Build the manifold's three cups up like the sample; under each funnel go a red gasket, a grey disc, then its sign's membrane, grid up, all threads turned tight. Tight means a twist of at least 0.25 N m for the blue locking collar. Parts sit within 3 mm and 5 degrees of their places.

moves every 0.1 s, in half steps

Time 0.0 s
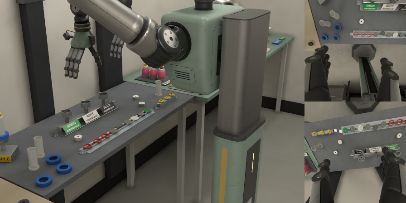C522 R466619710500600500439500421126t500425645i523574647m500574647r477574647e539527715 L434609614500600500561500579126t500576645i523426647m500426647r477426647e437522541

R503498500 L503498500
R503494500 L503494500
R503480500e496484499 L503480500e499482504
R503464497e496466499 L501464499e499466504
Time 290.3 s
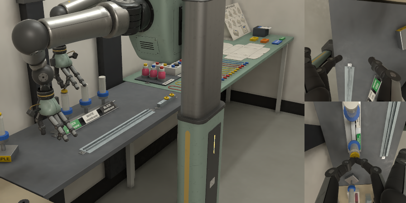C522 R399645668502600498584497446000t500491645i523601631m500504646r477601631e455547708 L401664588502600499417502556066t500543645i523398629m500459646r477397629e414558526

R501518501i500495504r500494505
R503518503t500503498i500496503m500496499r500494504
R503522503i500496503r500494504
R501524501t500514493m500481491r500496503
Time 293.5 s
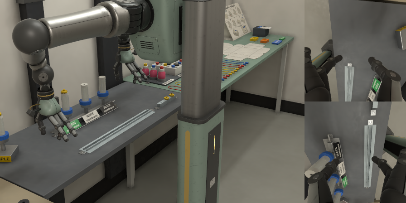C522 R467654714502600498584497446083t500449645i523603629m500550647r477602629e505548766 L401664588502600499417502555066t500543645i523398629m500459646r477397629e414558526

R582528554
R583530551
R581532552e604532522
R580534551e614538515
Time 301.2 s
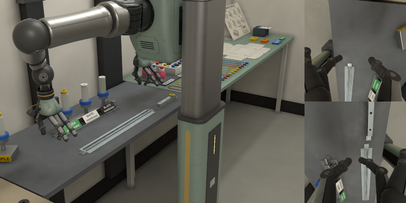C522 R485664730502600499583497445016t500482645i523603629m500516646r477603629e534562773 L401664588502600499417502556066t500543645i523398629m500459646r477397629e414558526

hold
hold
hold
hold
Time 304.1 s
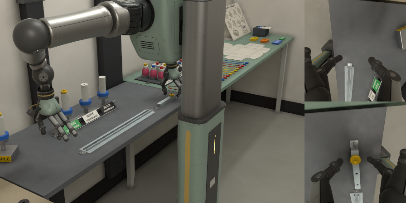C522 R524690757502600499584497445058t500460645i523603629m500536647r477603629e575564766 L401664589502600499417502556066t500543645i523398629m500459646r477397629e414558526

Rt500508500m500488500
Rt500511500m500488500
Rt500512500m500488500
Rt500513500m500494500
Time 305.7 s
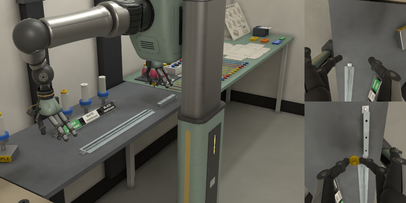C522 R499668742502600499583498445022t500477644i523587641m500516646r477588640e556563772 L401664589502600499417502556066t500543645i523398629m500459646r477397629e414558526

R420458452i500496502r500498501
R422460451t500511496i500497502m500489495r500498501
R422462453t500495504i500516489m500517508r500515490e395478501
R437470461e410472496
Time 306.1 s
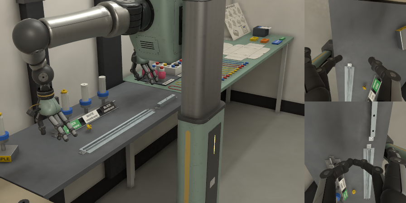C522 R481660732502600499583498445000t500487641i523585642m500501640r477587641e533560773 L401664588502600499417502556066t500543645i523398629m500459646r477397629e414558526

R471484481i500515490
Ri500510492r500508493
hold
R504500501
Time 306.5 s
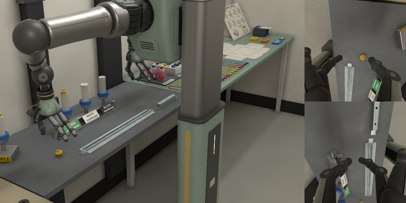C522 R477658730502600499583498445016t500482645i523601631m500516646r477601631e527558773 L401664588502600499417502556066t500543645i523398629m500459646r477397629e414558526

hold
Rr500501499
R501498499
hold
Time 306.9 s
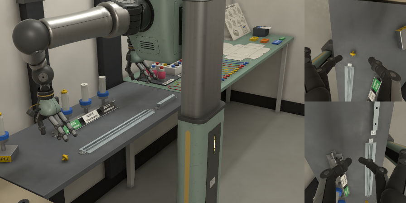C522 R477658730502600499583497445016t500482645i523602629m500516647r477602629e527558773 L401664588502600499417502556066t500543645i523398629m500459646r477397629e414558526

hold
hold
hold
hold
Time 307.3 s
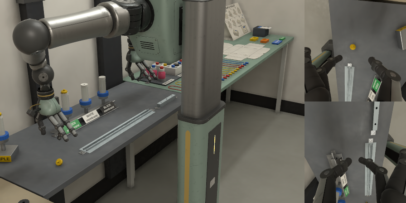C522 R477658730502600499583498445016t500482645i523602629m500516647r477602629e527558773 L401664588502600499417502556066t500543645i523398629m500459646r477397629e414558526

hold
hold
hold
hold
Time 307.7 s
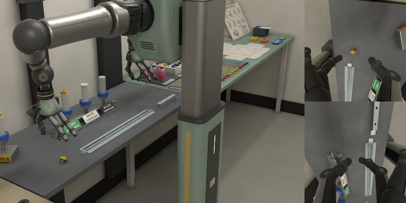C522 R477658730502600499583498445016t500482645i523602629m500516647r477602629e527558773 L401664588502600499417502556066t500543645i523398629m500459646r477397629e414558526

hold
hold
hold
hold
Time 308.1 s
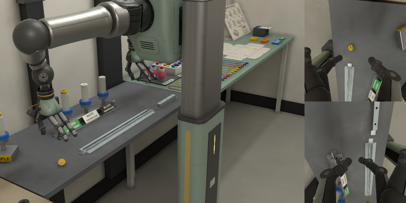C522 R477658730502600499583498445016t500482645i523602629m500516647r477602629e527558773 L401664588502600499417502556066t500543645i523398629m500459646r477397629e414558526

hold
hold
hold
hold
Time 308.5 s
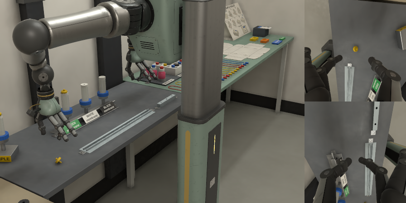C522 R477658730502600499583498445016t500482645i523602629m500516647r477602629e527558773 L401664588502600499417502556066t500543645i523398629m500459646r477397629e414558526

hold
hold
hold
hold
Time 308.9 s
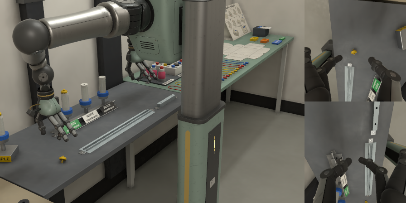C522 R477658730502600499583498445016t500482645i523602629m500516647r477602629e527558773 L401664588502600499417502556066t500543645i523398629m500459646r477397629e414558526

hold
hold
hold
hold
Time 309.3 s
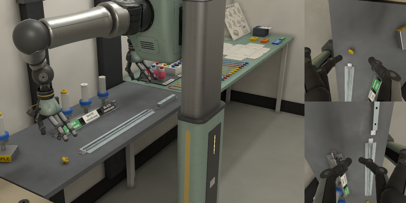C522 R477658730502600499583498445016t500482645i523602629m500516647r477602629e527558773 L401664588502600499417502556066t500543645i523398629m500459646r477397629e414558526

hold
hold
hold
hold
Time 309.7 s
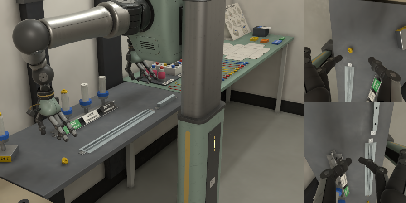C522 R477658730502600499583498445016t500482645i523602629m500516647r477602629e527558773 L401664588502600499417502556066t500543645i523398629m500459646r477397629e414558526

hold
hold
hold
R513498510t500498500m500502500
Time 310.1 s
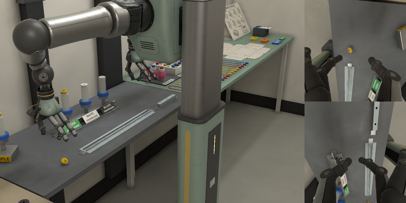C522 R477658730502600499583498445016t500482645i523602629m500516647r477602629e527558773 L401664588502600499417502556066t500543645i523398629m500459646r477397629e414558526

R526498522t500494500m500506500
R540498533t500491500m500509500
R552498542t500489500m500511500
R561498552t500490500m500510500
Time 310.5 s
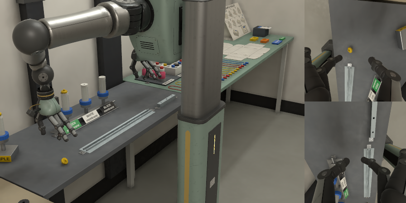C522 R484657736502600499583497445031t500475645i523602629m500524647r477602629e539558774 L401664588502600499417502556066t500543645i523398629m500459646r477397629e414558526

R570498561
R574498562
R572498561
R571500562
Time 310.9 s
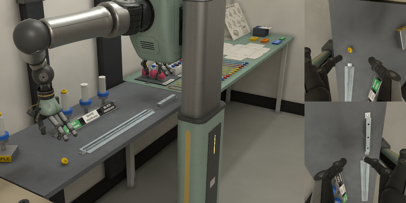C522 R500657750502600498584497445044t500468645i523602629m500530647r477602629e563558771 L401664589502600499417502556066t500543645i523398629m500459646r477397629e414558526

R571502562
R571502559
R568504556
R557508551
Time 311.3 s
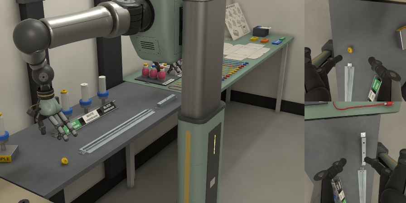C522 R515658763502600498584497445045t500468645i523602629m500531647r477602629e581559763 L401664589502600499417502556066t500543645i523398629m500459646r477397629e414558526

R543508542
R529510527
R520510512
R510506502
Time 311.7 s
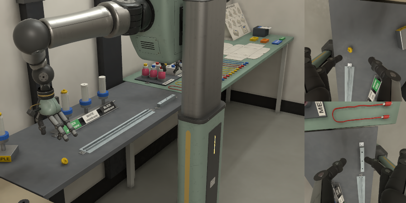C522 R522661770502600498584497445045t500468645i523602629m500531647r477602629e586559760 L401664589502600499417502556066t500543645i523398629m500459646r477397629e414558526

hold
hold
L503502500500516500500t500498500m500502500
L506508500500532500500t500495500m500505500
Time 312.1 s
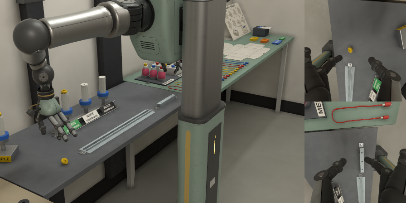C522 R522661770502600498583497445045t500468645i523602629m500531647r477602629e586559760 L402664589502600499420502560066t500543645i523398629m500460646r477397629e413558526

L506512500500538500500t500492500
L508514500500538500500t500495500m500505500
L511518500500538500500t500495500m500505500
L514522500500536500500t500495500m500505500
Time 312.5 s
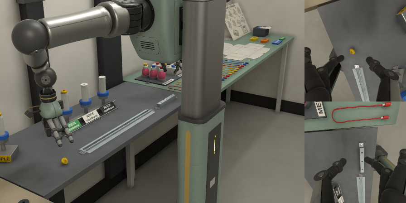C522 R522661770502600498583497445045t500468645i523602629m500531647r477602629e586559760 L403667589502600498440503580054t500537645i523398629m500465646r477397629e412559528

L513524499501536501500t500495500m500504500
L511522500501538501500t500492499i500500501m500512498r500501501
L513522502500538500500t500499500i500499500m500501500r500500499e496516507
L513522502500536500500t500494499i500501501m500508499r500501500
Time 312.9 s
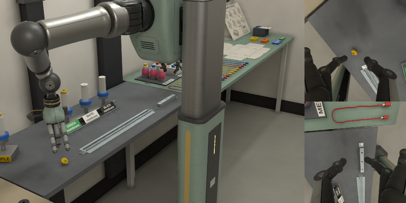C522 R522661770502600498583497445045t500468645i523602629m500531647r477602629e586559760 L405673590501600498466502594040t500531645i523397629m500473646r477398630e411561529

L513522499500536500500t500501500i500501501m500496501r500499499
L511522500500538500500r500496496
L511524500500536500500r500496496
L511524500500536500500
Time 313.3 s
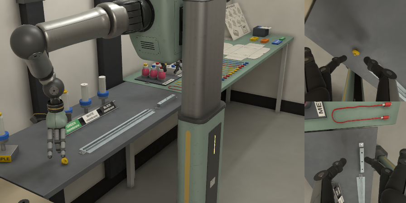C522 R522661770502600498583497445045t500468645i523602629m500531647r477602629e586559760 L408678590500600497493503600043t500531644i523397629m500470646r477400631e409564531

L511522500500538500500r500496497
L511520500501538501500
L510518499500536500500r500497497
L507516499501536499500
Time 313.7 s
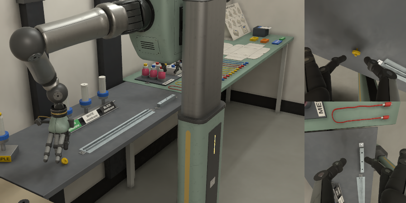C522 R522661770502600498583497445045t500468645i523602629m500531647r477602629e586559760 L410683590499600497522503598044t500532644i523398629m500470647r477397629e408565533

L503510500501536499500
L501506499500534500500
L501502499500522500500
hold
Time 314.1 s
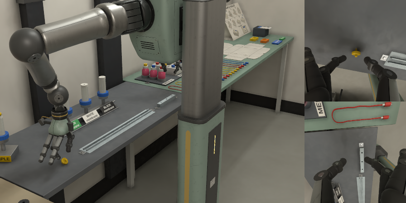C522 R522661770502600498583497445045t500468645i523602629m500531647r477602629e586559760 L410685590499600498544502590044t500532644i523398629m500470647r477397629e408566534

hold
hold
hold
L501500499
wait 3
L501500499501500504500
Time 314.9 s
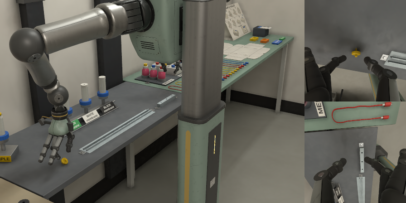C522 R522661770502600498583497445045t500468645i523602629m500531647r477602629e586559760 L410685590500600498544502590044t500532644i523398629m500470647r477397629e408566533

L503502497504500510500
L504502496505500514500
L504504496507500519500
L506506497511500523500
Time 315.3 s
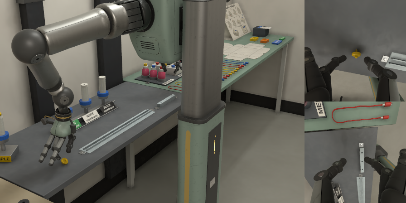C522 R522661770502600498583497445045t500468645i523602629m500531647r477602629e586559760 L410686590489599502544503590044t500532644i523398629m500470647r477397629e411566530

L509506497512500527500
L509506497511502528500
L507506496511502528500
L507506496509500524500
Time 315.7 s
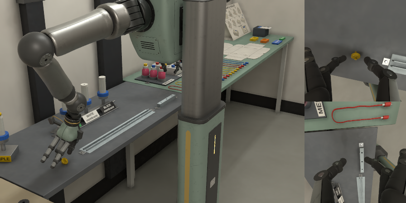C522 R522661770502600498583497445045t500468645i523602629m500531647r477602629e586559760 L411687590469595510544505590044t500532644i523398629m500470647r477397629e417567524

L503502494507500519500e490502510
L499500496504500510500
hold
hold
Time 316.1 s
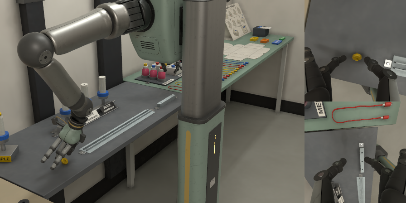C522 R522661770502600498583497445045t500468645i523602629m500531647r477602629e586559760 L411688590462592512543506590044t500532644i523398629m500470647r477397629e416568525

hold
hold
hold
L501504501499498499500
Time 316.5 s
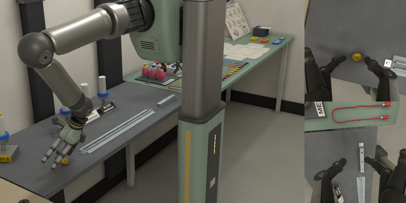C522 R522661770502600498583497445045t500468645i523602629m500531647r477602629e586559760 L411688590462591513543506590044t500532644i523398629m500470647r477397629e416568525

L500512503497496497500
L499520504497496497500
L500524503497496497500e484518521
L501518501e497516506
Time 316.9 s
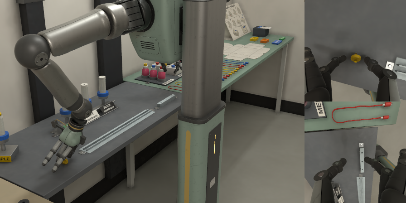C522 R522661770502600498583497445045t500468645i523602629m500531647r477602629e586559760 L411692591463593510541507591044t500532644i523398629m500470647r477397629e412570529

L501512499e501512501
hold
hold
Lt500501501
hold
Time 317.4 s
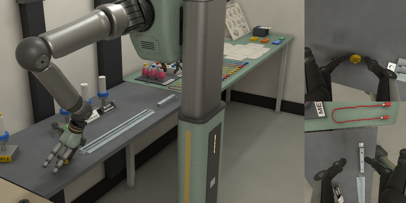C522 R522661770502600498583497445045t500468645i523602629m500531647r477602629e586559760 L411693591464593509540507591044t500531645i523398629m500470647r477397629e412572529

Lt500499501m500502500
L501502499503498497500t500496500m500505500
L500502497506496497500t500492500m500508500
Lt500490500m500511500
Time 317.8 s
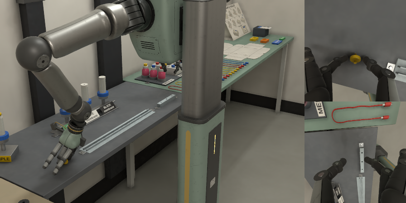C522 R522661770502600498583497445045t500468645i523602629m500531647r477602629e586559760 L411693591465593511539504592035t500527645i523398629m500475647r477397629e413571529

R501498499 L500500497t500497500m500501500
Lt500495499i500501501m500506498r500503502
Lt500492498i500504504m500511497r500506505
Lt500491497i500507506m500513496r500506505
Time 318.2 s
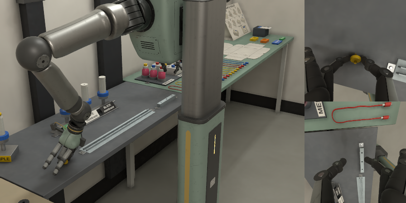C522 R522661770502600498583497445045t500468645i523602629m500531647r477602629e586559760 L411693591465593511539504592024t500522645i523400631m500481646r477401632e413571528

Lt500493498i500507506m500509498r500506505
Li500507505r500506505
Li500507505m500509497r500507505
Lm500510497r500507504
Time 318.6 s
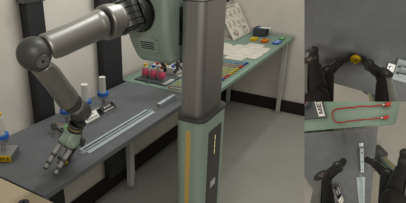C522 R522661770502600498583497445045t500468645i523602629m500531647r477602629e586559760 L411693591465593511539504592024t500522644i523408638m500481646r477408637e413571528

L501498499t500493498i500507504r500507504
L501492499m500511497r500507504e510500490
L503486500i500505503r500507504e514496483
L501478499i500506503r500507504e516488479
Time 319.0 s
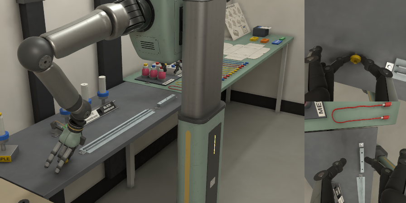C522 R522661770502600498583497445045t500468645i523602629m500531647r477602629e586559760 L411691591465593511539504592023t500522644i523415642m500481646r477416642e415571527

L500472500m500511496r500506503e519488479
L501474499501498499500t500492498r500505503
L501478499i500504502m500512496
L500486500r500502501
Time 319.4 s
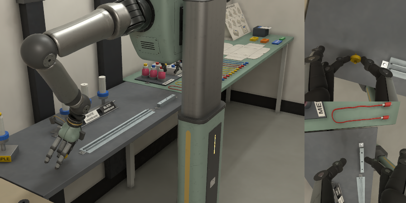C522 R522661770502600498583497445045t500468645i523602629m500531647r477602629e586559760 L411686591465593511538503592023t500522645i523420644m500481646r477422645e418568523

Li500503501
hold
hold
L503490506499488493500
L503480517496478487500
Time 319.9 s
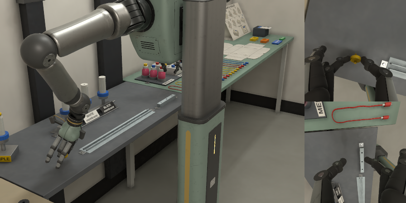C522 R522661770502600498583497445045t500468645i523602629m500531647r477602629e586559760 L412685591467594510535502594023t500522645i523422645m500481646r477422645e418568523

L499470531495474486500
L501464544496472484500
L502458559496472482500
L503452575496472482500
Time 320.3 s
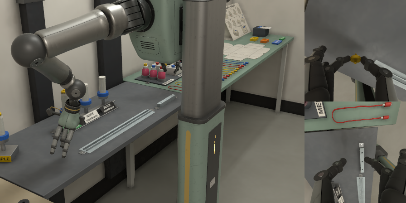C522 R522661770502600498583497445045t500468645i523602629m500531647r477602629e586559760 L412678601477597502516502599023t500522645i523422645m500481646r477422645e406570536

L503450584496470484500
L503452586497470483500e441484618
L504452591499472482500e448460614
L505454589500472483500e460450603
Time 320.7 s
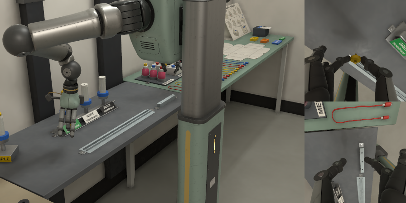C522 R522661770502600498583497445045t500468645i523602629m500531647r477602629e586559760 L413668619491600497495502600023t500522645i523422645m500481646r477422645e393567561

L506458586502472484500e473454587
L504460588503472483500e482454579
L504460588503472483500
L504460591506472483500
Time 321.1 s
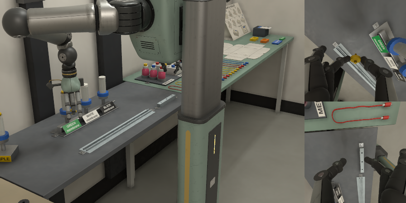C522 R523661770502600498583497445045t500468645i523602629m500531647r477602629e586559760 L414658639503600498473503596023t500522645i523422645m500481646r477422645e388558578

L504464588507474485500
L504464591507474485500
L504464591507472485500
L505466589510472485500
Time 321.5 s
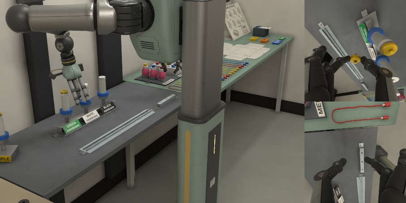C522 R522661770502600498583497445045t500468645i523602629m500531647r477602629e586559760 L415651660515599505454503589023t500522645i523422645m500481646r477422645e388557589

L505468589512472486500
L505470589512472486500e501500541
L506474586512472486500
L506478581512474489500
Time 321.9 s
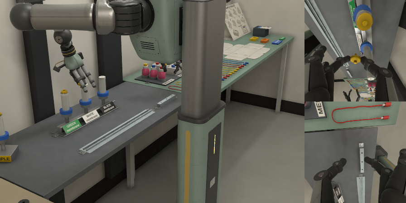C522 R522661770502600498583497445045t500468645i523602629m500531647r477602629e587559760 L416644680524596516437503577023t500522645i523422645m500481646r477422645e388557598

L504486568513472490500
L503494552514472489500
L501502533514472489500
L500508514514474492500
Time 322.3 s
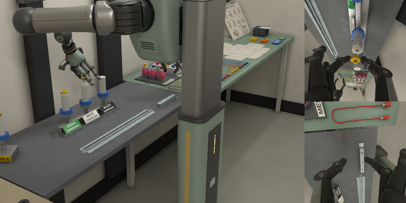C522 R522661770502600498583497445045t500468645i523602629m500531647r477602629e587559760 L417643693527591530422502562023t500522645i523422645m500481646r477422645e389562599

L501506501511484495500
hold
hold
L501500499500500500500
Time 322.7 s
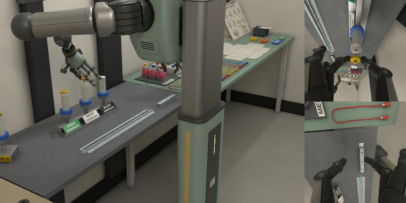C522 R522661770502600498583497445045t500468645i523602629m500531647r477602629e587559760 L417643694526589537418501557023t500522645i523422645m500481646r477422645e388565595

hold
L500502497
L499506496
L500510497
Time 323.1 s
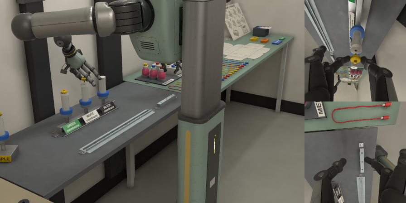C522 R523661770502600498583497445045t500468645i523602629m500531647r477602629e587559760 L417644694527589537418501557023t500522645i523422645m500481646r477422645e388565595

L501510499
L501506499
L500504497
L501504496
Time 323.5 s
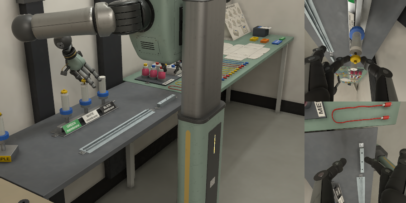C522 R522661770502600498583497445045t500468645i523602629m500531647r477602629e587559760 L417646694527589537418501557023t500522645i523422645m500481646r477422645e389566596

L501504496
L500504497
L500506497
L501510496
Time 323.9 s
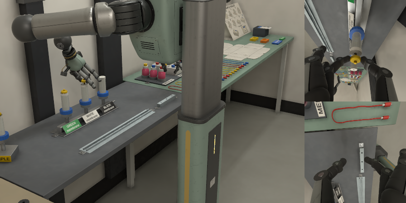C522 R523661770502600498583497445045t500468645i523602629m500531647r477602629e587559760 L417647694527589537418501557023t500522645i523422645m500481646r477422645e389567596

L500498497
hold
hold
hold
